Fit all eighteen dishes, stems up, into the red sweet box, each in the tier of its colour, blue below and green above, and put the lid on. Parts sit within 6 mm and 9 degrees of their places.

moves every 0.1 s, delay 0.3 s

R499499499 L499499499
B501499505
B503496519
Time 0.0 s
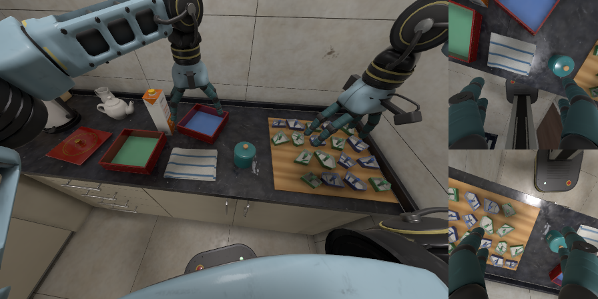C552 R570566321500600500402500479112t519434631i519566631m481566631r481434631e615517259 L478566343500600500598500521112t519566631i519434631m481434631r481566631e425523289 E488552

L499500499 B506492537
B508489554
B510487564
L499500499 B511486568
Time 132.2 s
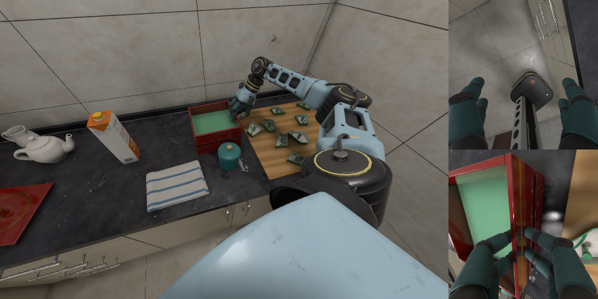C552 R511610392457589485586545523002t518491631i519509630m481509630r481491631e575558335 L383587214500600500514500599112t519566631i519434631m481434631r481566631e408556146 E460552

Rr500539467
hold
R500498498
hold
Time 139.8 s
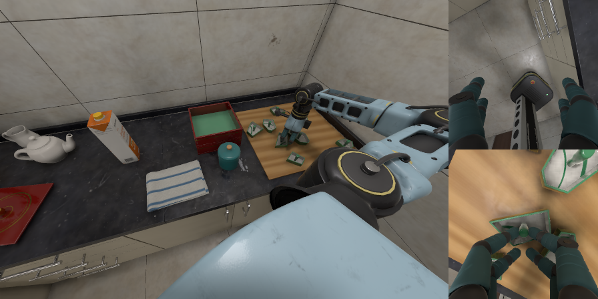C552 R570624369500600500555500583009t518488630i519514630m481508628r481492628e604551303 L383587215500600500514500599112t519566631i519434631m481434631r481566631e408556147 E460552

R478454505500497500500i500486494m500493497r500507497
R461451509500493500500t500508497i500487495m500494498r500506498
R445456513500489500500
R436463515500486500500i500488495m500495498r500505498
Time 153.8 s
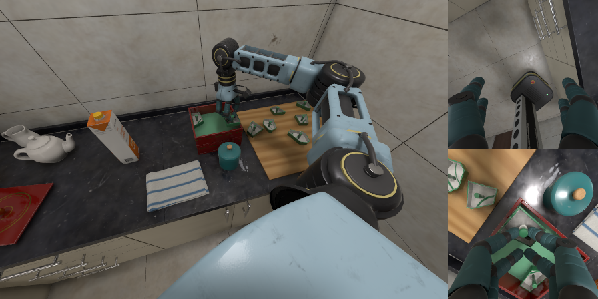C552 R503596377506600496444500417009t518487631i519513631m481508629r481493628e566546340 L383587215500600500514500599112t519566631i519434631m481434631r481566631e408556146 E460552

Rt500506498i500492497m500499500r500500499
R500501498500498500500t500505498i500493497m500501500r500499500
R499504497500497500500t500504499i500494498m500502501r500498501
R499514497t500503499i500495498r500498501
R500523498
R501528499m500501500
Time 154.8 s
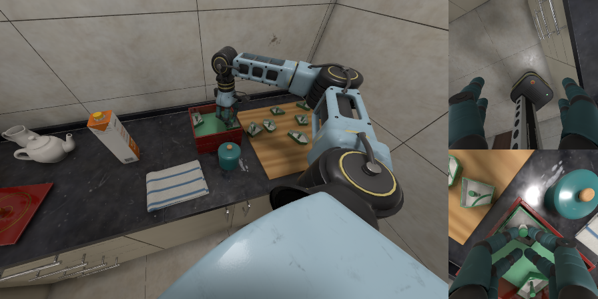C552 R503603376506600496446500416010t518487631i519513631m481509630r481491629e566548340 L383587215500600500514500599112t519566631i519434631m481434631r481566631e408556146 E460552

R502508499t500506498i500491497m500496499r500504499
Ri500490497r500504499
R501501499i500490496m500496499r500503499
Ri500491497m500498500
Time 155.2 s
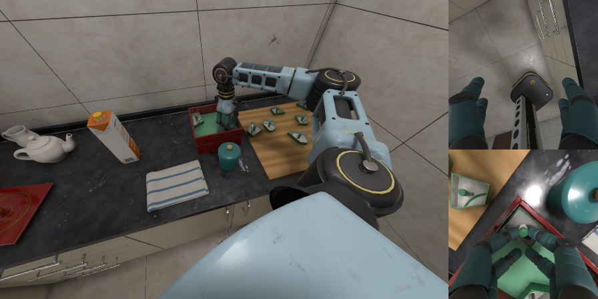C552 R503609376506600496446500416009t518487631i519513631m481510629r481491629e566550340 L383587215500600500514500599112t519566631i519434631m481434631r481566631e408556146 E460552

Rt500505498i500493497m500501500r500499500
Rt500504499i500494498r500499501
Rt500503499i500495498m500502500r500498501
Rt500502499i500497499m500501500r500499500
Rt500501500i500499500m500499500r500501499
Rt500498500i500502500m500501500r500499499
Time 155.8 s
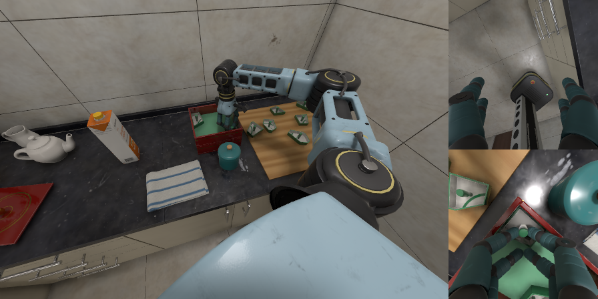C552 R503610376506600496446500416012t518486632i519514632m481508629r481492628e566550340 L383587215500600500514500599112t519566631i519434631m481434631r481566631e408556146 E460552

Rt500496500i500504500m500503500r500497500
hold
Rm500504501r500497501
Rm500504501r500496501
hold
R501492499
R501478500
R505459500500503500500m500501501r500499501
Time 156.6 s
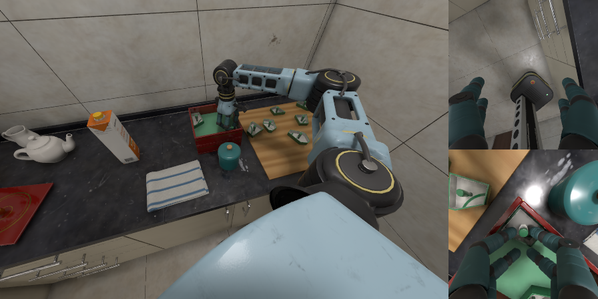C552 R503610376506600496446500416018t518483631i519517631m481514630r481487629e566550340 L383587215500600500514500599112t519566631i519434631m481434631r481566631e408556146 E460552

R513441500500509501500m500502501r500498501
R531444500501517501500r500498501
R554465500501526501500r500498501
R573490499501532501500m500501501
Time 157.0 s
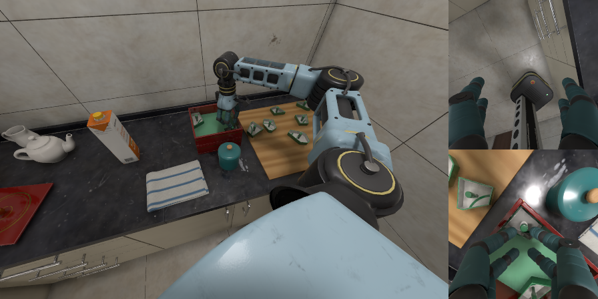C552 R505599376505600496443500418018t518483631i519517631m481515631r481485630e568548339 L383587215500600500514500599112t519566631i519434631m481434631r481566631e408556146 E460552

R584508499501536501500
R588515498502537501500m500501500r500499500
R589517497502537500500
R588518496502537500500
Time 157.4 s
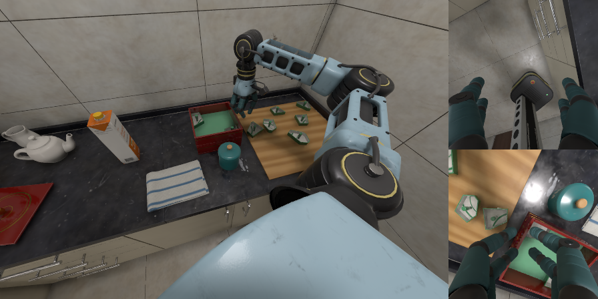C552 R524591376502600496420499440018t518483631i519517631m481516631r481484631e582547331 L383587215500600500514500599112t519566631i519434631m481434631r481566631e408556146 E460552

R588517496502537500500e536506451 Le500501500
R588518495503537499500e530506452
R588518494503537499500e524508455
R588518493502537499500
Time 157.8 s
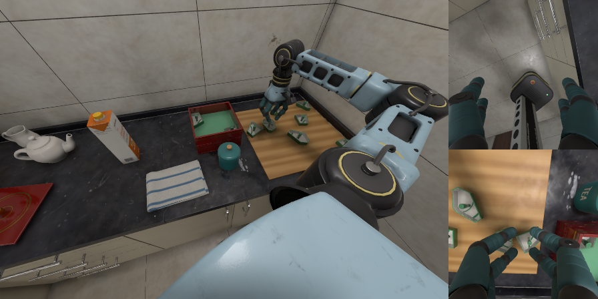C552 R554597376499600498402499479018t518483631i519517631m481517631r481483631e598549315 L383587215500600500514500599112t519566631i519434631m481434631r481566631e408556147 E460552

R588518493502536499500
R587517493502536499500
R587518492503536498500e508502475
R586517492503537498500e505505483
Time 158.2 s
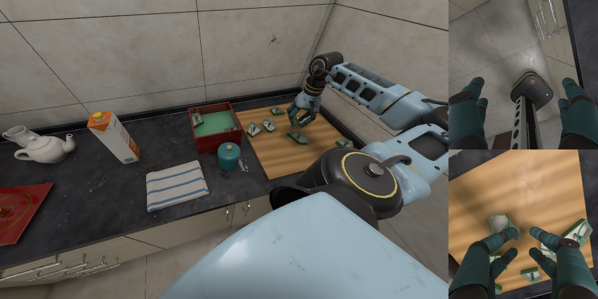C552 R582604374499600501402499521018t518483631i519517631m481517631r481483631e605551301 L383587215500600500514500599112t519566631i519434631m481434631r481566631e408556147 E460552

R586518492503537497500
R586518492502536497500
R585518491502534497500
R576515492501527497500
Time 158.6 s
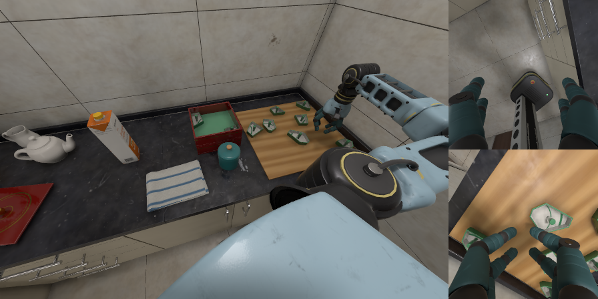C552 R611610372501600504419499559018t518483631i519517631m481517631r481483631e607552294 L383587215500600500514500599112t519566631i519434631m481434631r481566631e408556147 E460552

R561512494501518498500
R541508497501510498500
Re497505508
R508501500
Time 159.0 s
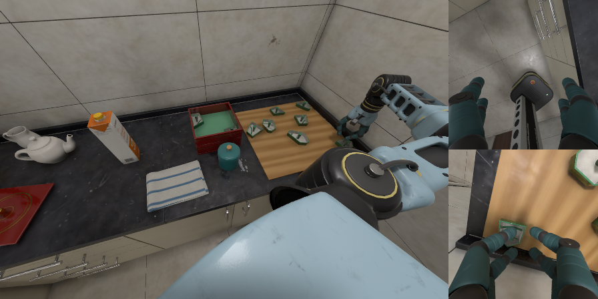C552 R637616369504600504443499582018t518483631i519517631m481517631r481483631e606553297 L383587215500600500514500599112t519566631i519434631m481434631r481566631e408556147 E460552

hold
hold
hold
hold
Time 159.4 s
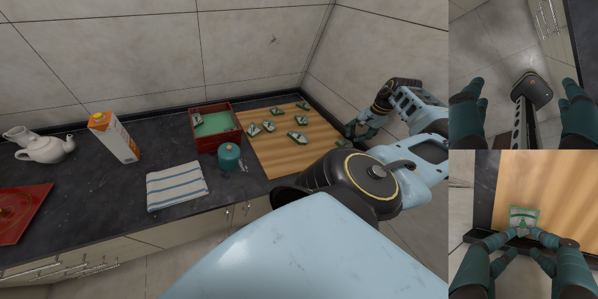C552 R643617368505600504447499585018t518483631i519517631m481517631r481483631e605554299 L383587215500600500514500599112t519566631i519434631m481434631r481566631e408556147 E460552

hold
R499499500
R498499500
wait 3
R500507499t500497500i500502500m500503500r500497500
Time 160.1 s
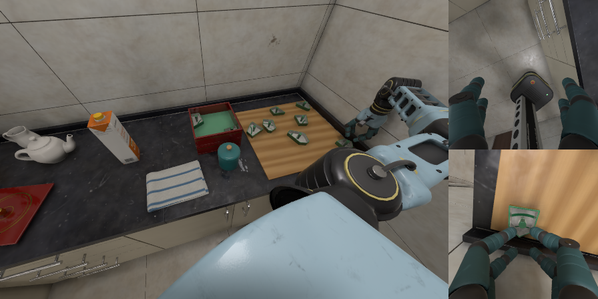C552 R643617369506600504446500584018t518483631i519517631m481517631r481483631e605554299 L383587215500600500514500599112t519566631i519434631m481434631r481566631e408556147 E460552

R500514499
R500518499t500498500m500502500r500498500
R500517499
R500511499
hold
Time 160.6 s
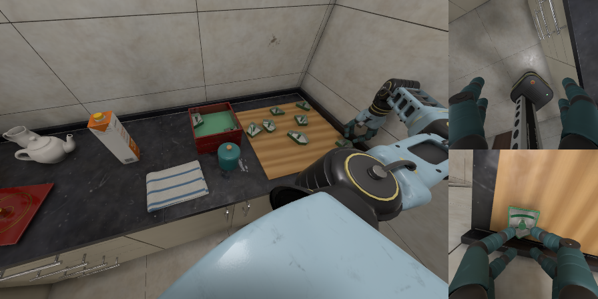C552 R643620369506600504446500584022t518480631i519519631m481519631r481481631e605555299 L383588215500600500514500599112t519566631i519434631m481434631r481566631e408556147 E460552

hold
hold
Rt500506500i500494500m500495500r500505500
hold
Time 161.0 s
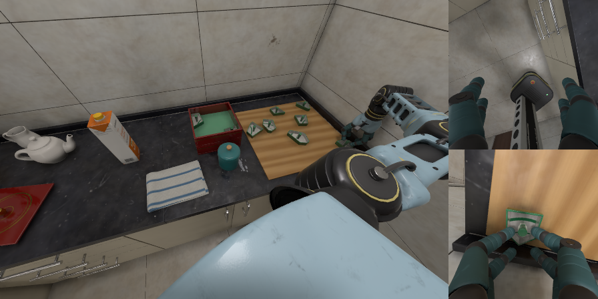C552 R643624369506600504446500584023t518480631i519519631m481519631r481481631e605556300 L383587215500600500514500599112t519566631i519434631m481434631r481566631e408556147 E460552

Rt500506500i500494500m500495500r500505500
Rt500502499i500497499m500498499r500501499
Rt500505498i500492497m500493498r500507498
Rt500509496i500487494m500488495r500512495
R499497500t500511496i500484493m500485494r500515494
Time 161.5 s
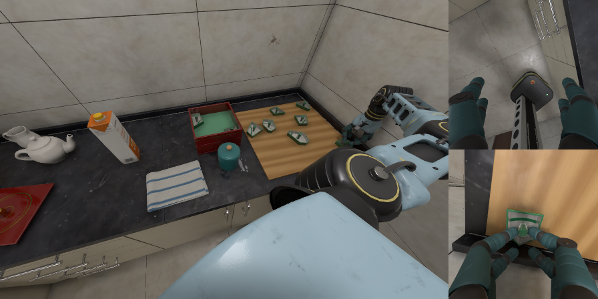C552 R643624368506600504446500584012t518486632i519514632m481515631r481485631e605556300 L383587215500600500514500599112t519566631i519434631m481434631r481566631e408556147 E460552

R499485500
R496471500500499500500m500493497r500507497
R478460500500496500500t500509497i500486494m500494498r500506498
R457457501500492500500t500508497i500487495m500495498r500505498e507490479
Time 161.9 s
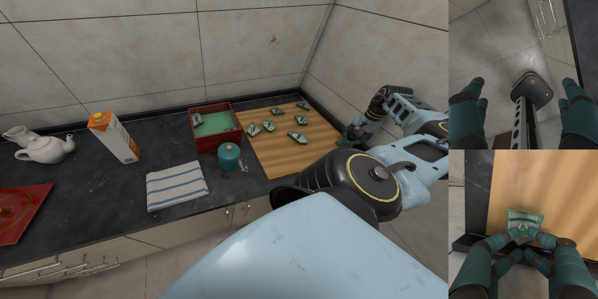C552 R643623369506600504446500584008t518488630i519512631m481506628r481494628e605555299 L383587215500600500514500599112t519566631i519434631m481434631r481566631e408556147 E460552

R435462502500487500500t500507497i500488495m500496498r500504498e507492478
R423469503500482500500i500489496m500497499r500503499e505495484
R416476503499478500500t500506498i500490496m500498499r500502499e502498492
R414479504499476500500m500499499
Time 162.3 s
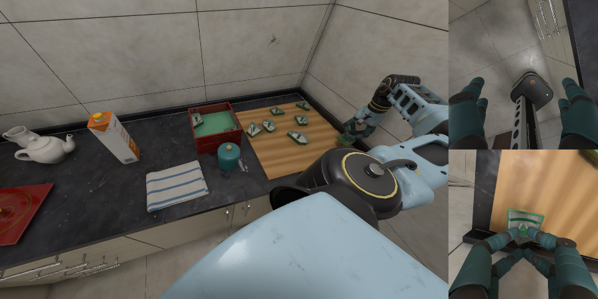C552 R634611369506600505442500581008t518488631i519513631m481506628r481494628e607552294 L383587215500600500514500599112t519566631i519434631m481434631r481566631e408556147 E460552

R413480504499475501500t500505498r500501499
R413481503500475501500i500491496
R412481503500475501500i500491497r500501500e494500521
R412481503500475501500t500506498i500490496m500497499r500503499
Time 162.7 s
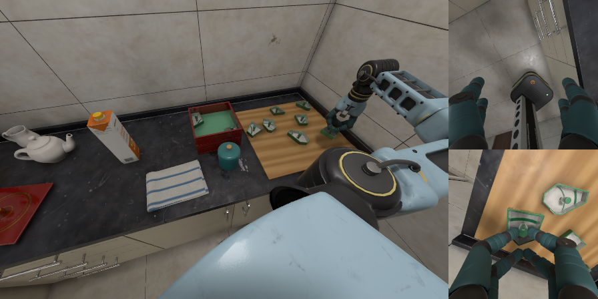C552 R608603371506600506424501565009t518488631i519513631m481507628r481493628e607550292 L383587215500600500514500599112t519566631i519434631m481434631r481566631e408556147 E460552

R412480503499475501500t500507497i500488495m500496498r500504498
R412481502499476501500
R412481502499476501500
R412481502499475502500
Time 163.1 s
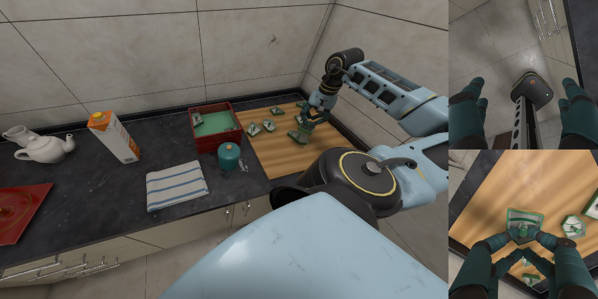C552 R579596372504600507409501541009t518488631i519513631m481507628r481493628e605550300 L383587215500600500514500599112t519566631i519434631m481434631r481566631e408556147 E460552

R412480502499475502500t500508497i500487494m500495498r500505498
R411480501500475502500i500486494
R411481501500475501500
R412482500500475501500
